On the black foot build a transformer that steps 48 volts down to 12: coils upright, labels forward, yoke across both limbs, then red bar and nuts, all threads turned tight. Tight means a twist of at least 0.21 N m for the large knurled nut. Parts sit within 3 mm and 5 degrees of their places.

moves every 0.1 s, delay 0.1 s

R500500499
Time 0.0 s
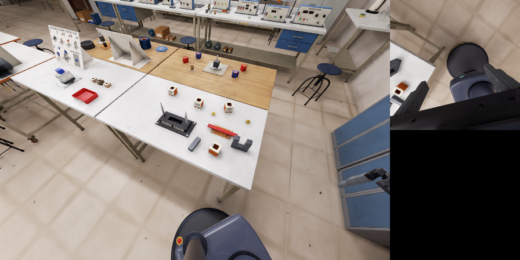C555 R601591254501600500540500408110e536526201 E566555

R500497499
R500490500e500491500
R500482500e500482500
R500478499e500478500
R500478499e500479500
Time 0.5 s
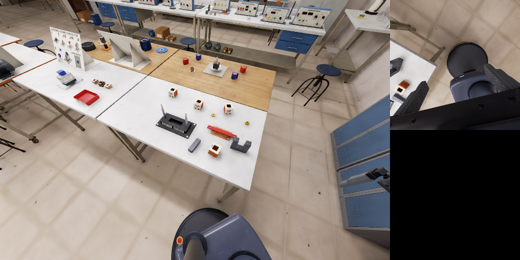C555 R601590254501600500540500408110e536527201 E566555

R501481499e500480500
R501488499e500485500
R500497499
hold
hold
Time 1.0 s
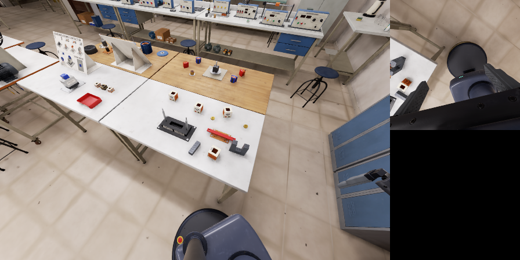C555 R601591254501600500540500408110e536526201 E566555

hold
hold
B498504504
B492514515
B483527530
B477538541
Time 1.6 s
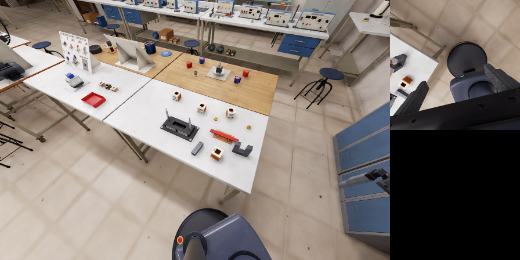C555 R601591255500600501540500408110e535526202 E566555

B474543546
B476539543
B480532536
B488520522
B496509509
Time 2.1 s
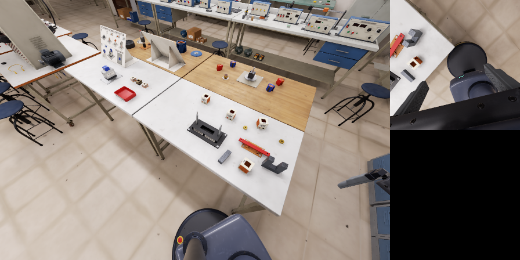C555 R601591254501600500540500408110e537526201 E566555

B501508508
R502500500 B504517515
B505529523
B505539531
B506548539
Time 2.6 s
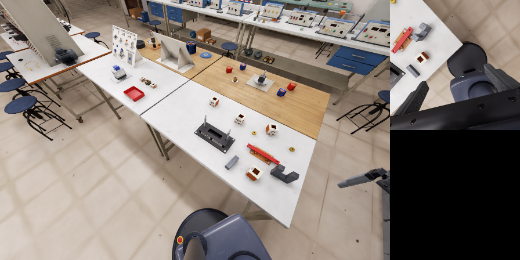C555 R601591255501600501540500408110e536526200 E566555

B507554544
B508559549
B508564553
B508566554
B508567555
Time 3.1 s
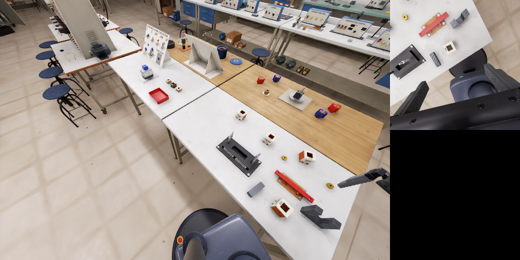C555 R601591255501600500540500408110e537526198 E566555

B508566554
B507563552
B507558547
B507552543
B506545537
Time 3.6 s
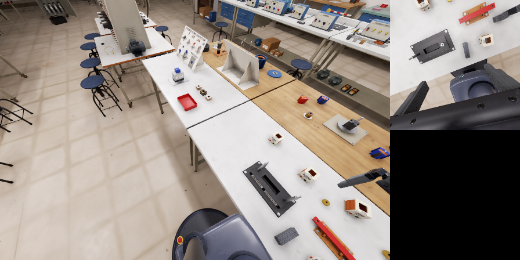C555 R601591254501600500540500408110e537526198 E566555

B505537531
B504527522
B503516514
B501507506
hold
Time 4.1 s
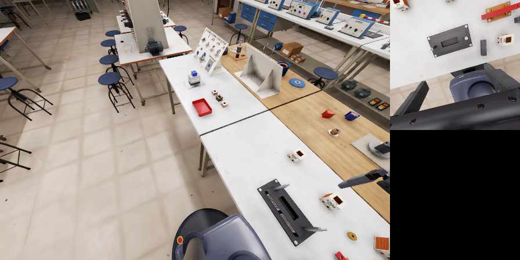C555 R602591254501600500540500408110e536526201 E566555

hold
hold
hold
hold
E498500
E485499
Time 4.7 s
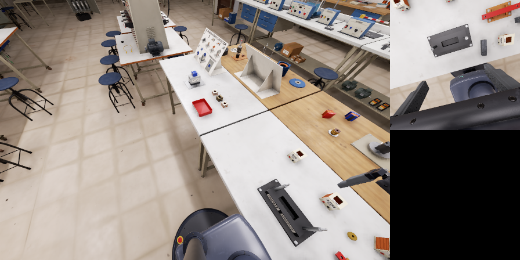C555 R601591255501600500540500408110e536526201 E566555

E460496
E428493
E397491
E372489
E355487
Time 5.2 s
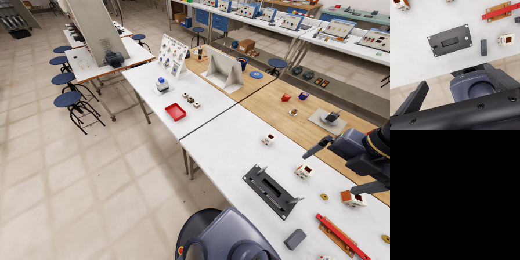C554 R588591285501600501567500426110e544527214 E548553

E349487
E353487
E369488
E394490
E426493
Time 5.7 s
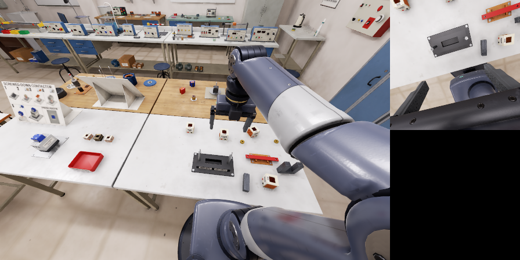C550 R525593330500600501600500495110e543528248 E503549

hold
hold
hold
hold
hold
hold
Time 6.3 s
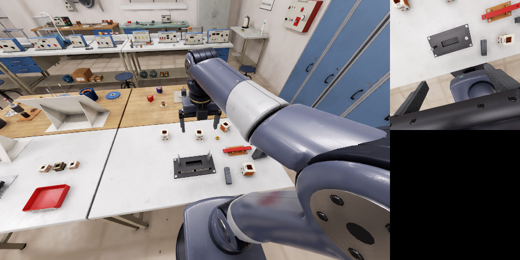C548 R505593332500600501599500514110e538528255 E492548

hold
R507504502
R515509504
R528516507
R540523510500499500500
R549528513
R552530514500499500500
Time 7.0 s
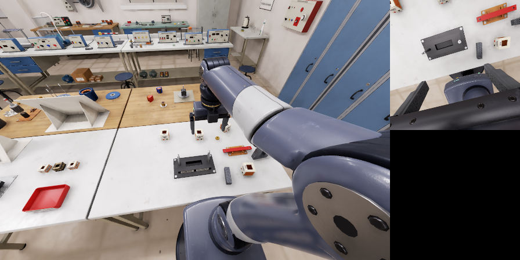C548 R516600336500600501599500515110e537528255 E492548

R553531514
R553531514500499499500
R554532515500499499500
R553532515
R554532515500499499500
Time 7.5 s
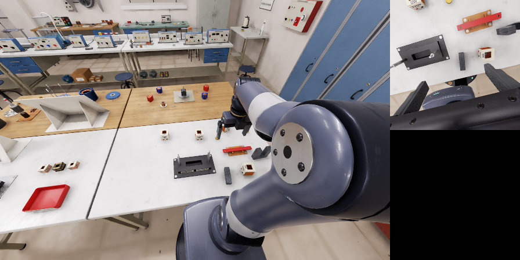C548 R544617343499600500599501516110e535528266 E492548

R554531514500498499500
R553531514
R552531514501499499500
R554532515501499499500
R554532515500499499500
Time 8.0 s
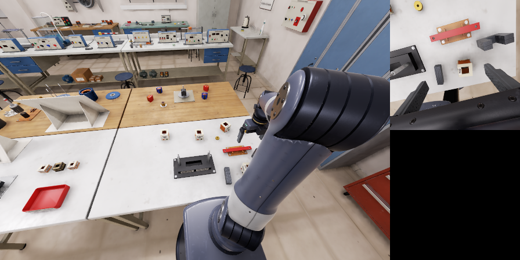C548 R573634351499600500598501518110e544531286 E492548

R553532515500499499500
R552533514
R544535512500499499500
R533537509
R518530506
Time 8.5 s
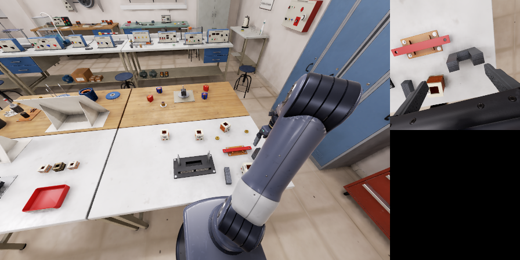C548 R600652359499600499598501520110e562543304 E492548

R506520502
R501510500
R500503500501500500500
hold
hold
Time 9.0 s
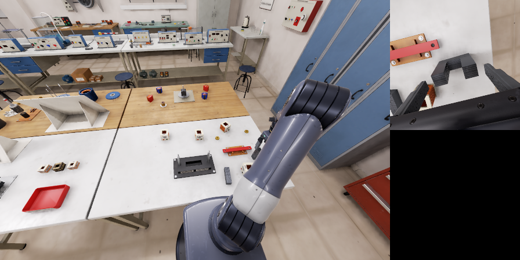C549 R605662360500600500598500520110e568548310 E492548

R499500499
hold
R500502499
R500507498
R499517498500501500500
R499527499
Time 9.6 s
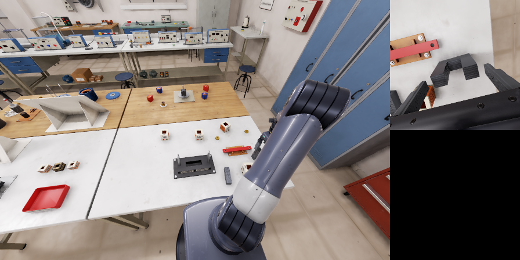C548 R605665360500600500598500520110e568548310 E492548

R499532499
R500529499
R500521499
R500514499
R499508499
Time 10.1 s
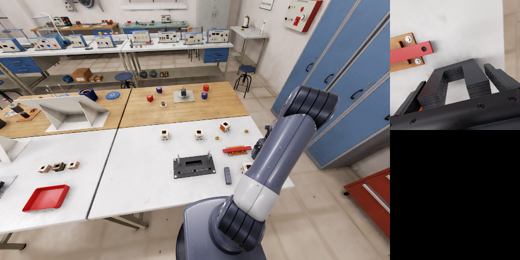C549 R605679360500600500598500520110e573555316 E492548

R499504499
hold
hold
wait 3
R500498499
hold
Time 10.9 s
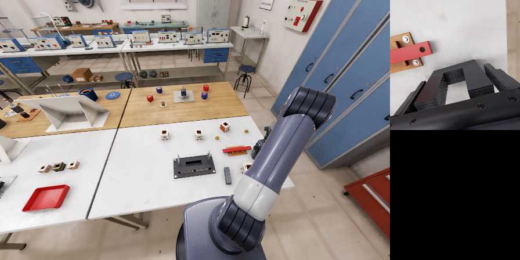C549 R605681360500600500598500520110e574557317 E492548

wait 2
R499500500500500500460
R499500500500500500460
R500499499500500500460
R500499499500500500460
R500499499500500500490
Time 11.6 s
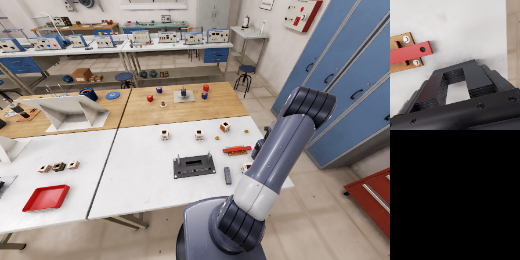C549 R605681360500600500598500520096e574557317 E492548

R500499499500500500490
R500497499500500500490
R500492499
R499483499
R498470500
R493457499
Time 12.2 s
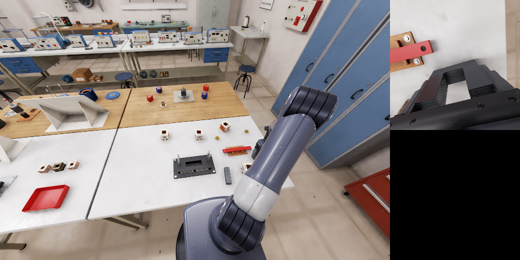C549 R605678359500600500598500520094e572555316 E492548

R485451498
R474453496
R463460494500501500500
R455468493
R452475492
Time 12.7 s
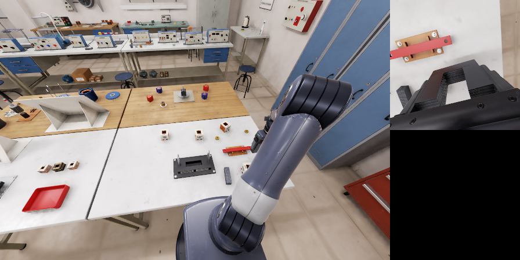C549 R594657358500600500598500519094e560542305 E492548

R450478491
R449479491500501500500
R450479492
R450479492
R450479492500501501500
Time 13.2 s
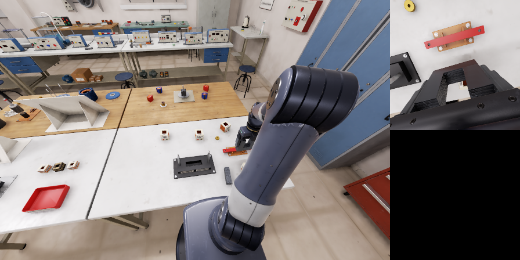C549 R570648354501600500598499518094e545534294 E492548

R450480492
R449479492
R449479492501501500500
R450480492
R451480492
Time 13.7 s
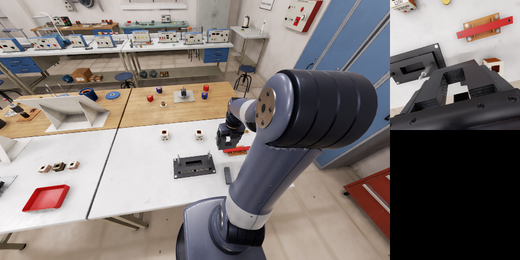C549 R540638349500600500599500516094e535530281 E492548

R450482493
R448485493500501501500
R450496493
R452509493
R461524494500500500500
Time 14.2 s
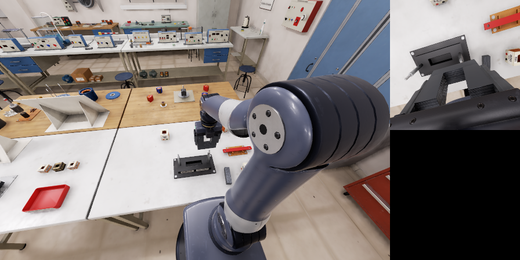C548 R512632345500600501599500515094e531529276 E492548

R473537496500501500500
R485544497
R493546498
R498540499
R500534499
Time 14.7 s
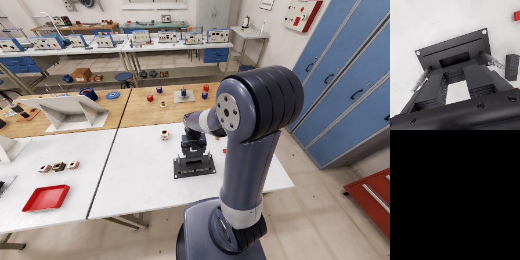C549 R499654343500600501599500514094e522533291 E492548

R501524500
R501513499
R501505499
R501499499
hold
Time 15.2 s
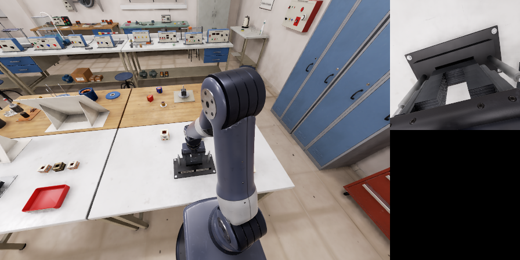C549 R498667343500600501599500514094e517538301 E492548

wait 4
R502496499
hold
hold
hold
R501498499
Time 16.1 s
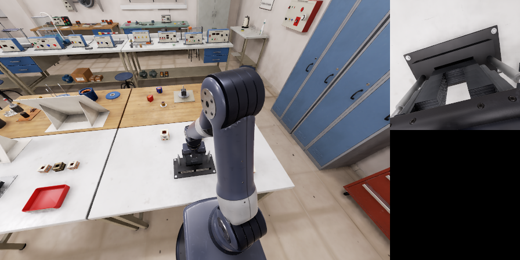C549 R499668343500600501599500514094e517538302 E492548

R501501499
R501502499500499501500
R501503499
R501503499
R501504499
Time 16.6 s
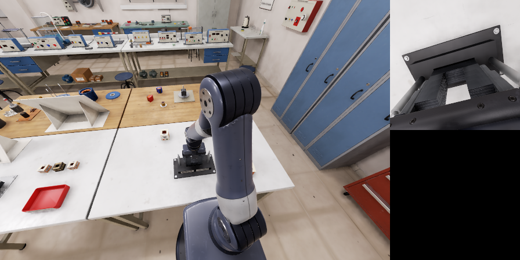C549 R499670343499600501599501515094e517539304 E492548

R500506499
R501509499
R501509499
R501507499
R501503499
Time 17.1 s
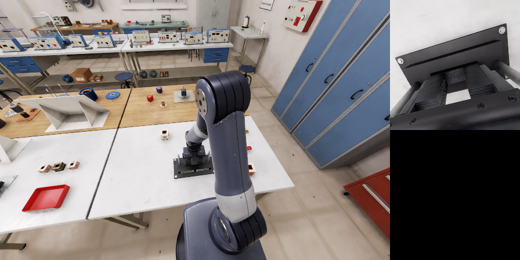C549 R499677343499600501599501515094e514543309 E492548

R501501499
hold
hold
R501503499500500500512
hold
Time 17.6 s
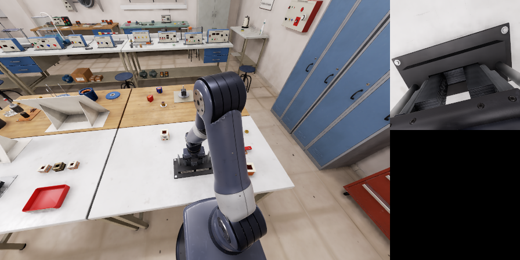C549 R499679343500600500599500515094e514544311 E492548

hold
hold
R500498500
R500492500
R501484500
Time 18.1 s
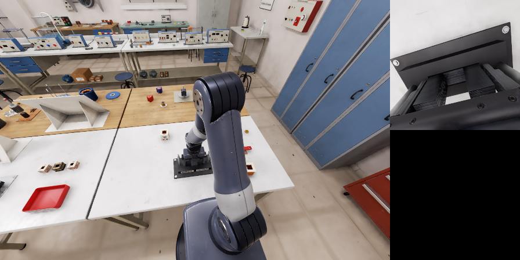C548 R499679343500600500599500515106e513544311 E492548

R501472499
R501459499
R502447500
R505441500500500500476
R515443498
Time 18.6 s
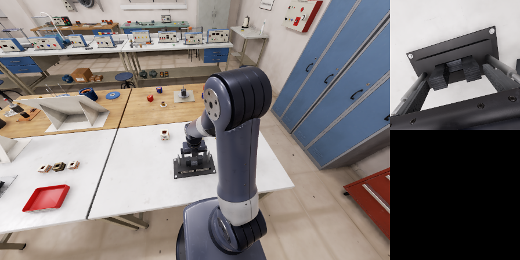C548 R499661343499600501599500515106e520535297 E492548

R528449496500501500500
R544467495
R556487493499502500500
R560505493499502500500
R560516493499502499500
